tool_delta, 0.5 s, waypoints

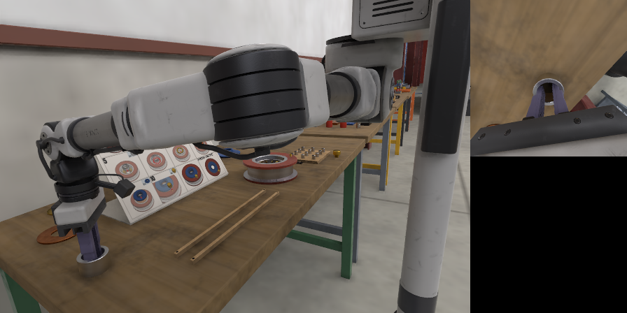R -291 295 458, -1 100 -1, 18 0 -98, 16. Base. Camera 324, -2 25 97, 100 7 0

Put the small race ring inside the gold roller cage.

R511492450500500500503 B500500500
